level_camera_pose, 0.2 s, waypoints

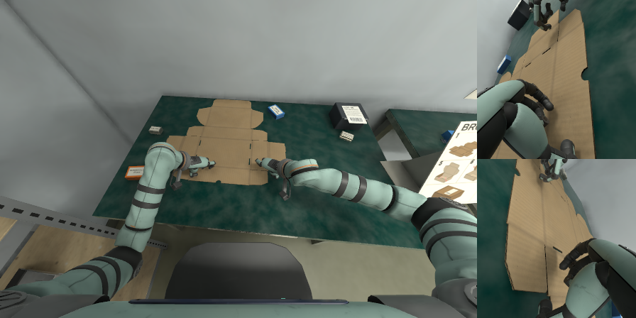R 110 552 309, 3 97 25, -75 -14 65, 30, tips 13 10 91, 13 69 91, 5 37 62. L -139 555 305, -5 100 7, -86 -1 -51, 30, tips 13 -10 91, 13 -69 92, 5 -37 62. Base. Head 0 49. Camera 1346, 0 83 55, 100 0 0
R527638327503597525425486565030t500500500i500500500m500500500 L465639326495600507414499449030t500500500i500500500m500500500 B500500500 E500500

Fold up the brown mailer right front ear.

R527640327503597525425486565030 L465641326m500499500
